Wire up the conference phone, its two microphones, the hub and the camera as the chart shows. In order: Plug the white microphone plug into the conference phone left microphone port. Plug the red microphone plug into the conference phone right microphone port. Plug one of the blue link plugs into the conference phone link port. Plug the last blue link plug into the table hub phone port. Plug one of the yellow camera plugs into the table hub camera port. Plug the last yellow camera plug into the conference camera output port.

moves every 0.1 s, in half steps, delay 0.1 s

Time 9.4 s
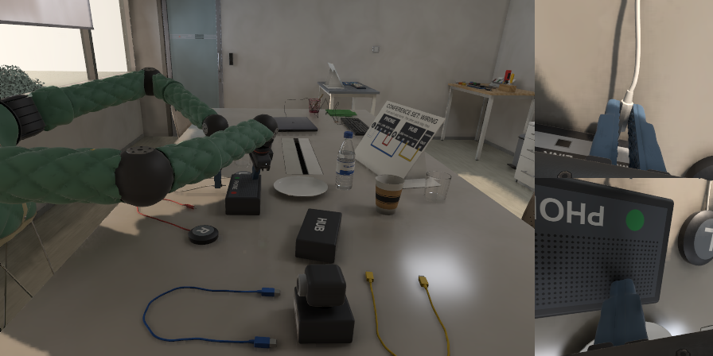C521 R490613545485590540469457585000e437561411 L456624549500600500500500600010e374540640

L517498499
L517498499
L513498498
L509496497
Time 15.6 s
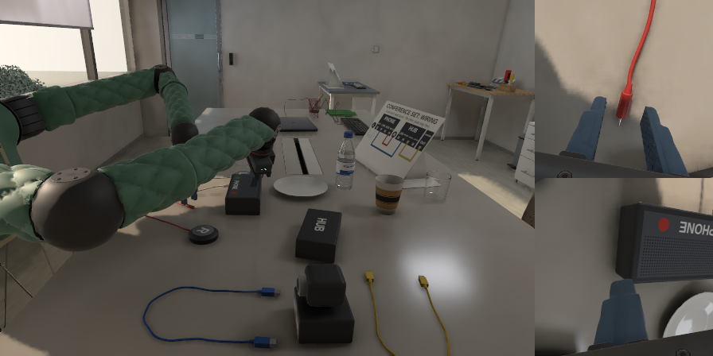C521 R490599493486591540470458585000e431555363 L437625515500600500554500584034e389536627

R497496497 L498524499
L498512499
hold
hold
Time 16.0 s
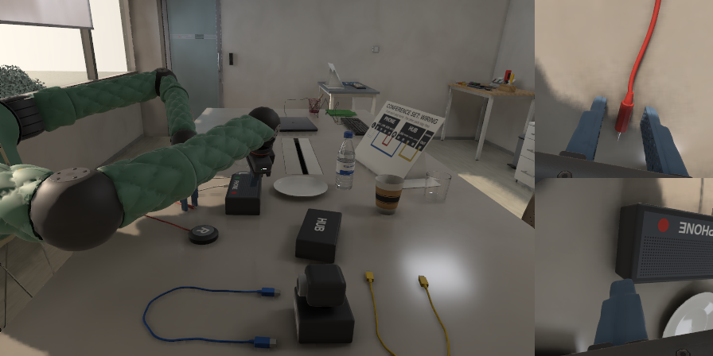C521 R490599493486591540469458585000e431555363 L437629516500600500554500584034e390540627

hold
L499498497500500500466
hold
hold
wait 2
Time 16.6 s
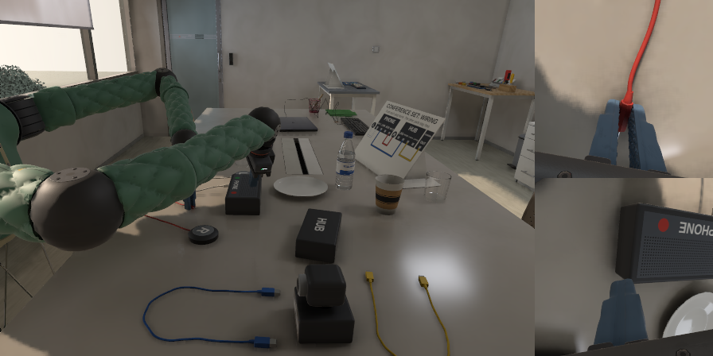C521 R490599493486591540469458585000e431555363 L437629515500600500554500584010e390540627

hold
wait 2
R497500508e506502521 L499476497500498500500e506506494
R498504520 L503458497500494500500e501482496
R498506533 L514462496500484500500
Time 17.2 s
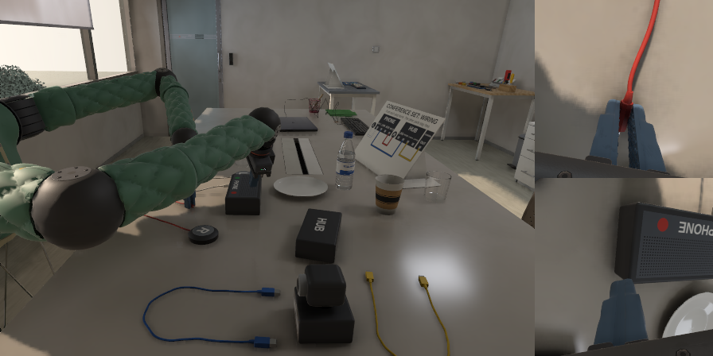C521 R490599494486591540470458585000e431555364 L438627515500600500553500585010e390540627

R495512540 L523478493500472500500
R498516550 L530490491500466500500
R498522556 L530496491500468500500
R495532553 L530498491501468498500
